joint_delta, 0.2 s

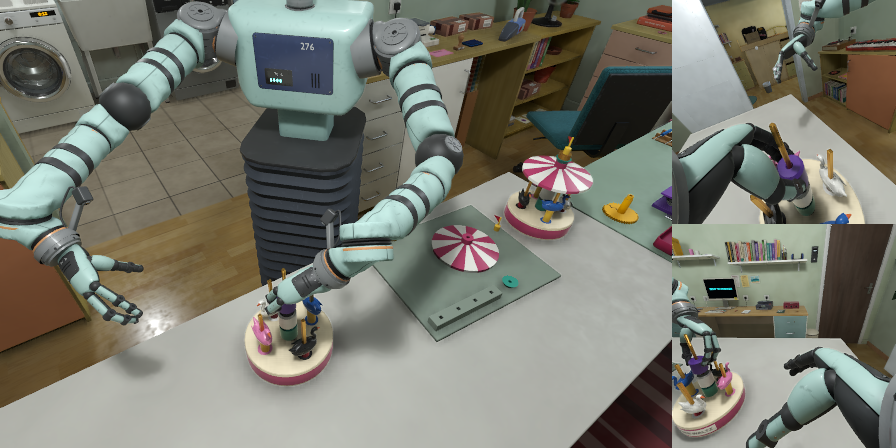R joints 74 24 -38 17 134 -82 1, 646 -121 200, -35 62 -70, 88 47 -2, 81, tips 13 -10 103, 18 89 104, 3 90 105. L joints 59 35 -42 60 115 -76 9, 577 108 154, -33 -32 -89, -74 67 3, 27, tips 14 -19 105, 21 -58 106, 6 -58 105. Torso joints 321. Base. Camera 1002 263 711, -75 -12 -65, -18 98 2

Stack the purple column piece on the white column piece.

R499500500501500500501500t500500500i500500500m500500500 L493495500493493507489485t500496499i500503499m500502500 B500500500
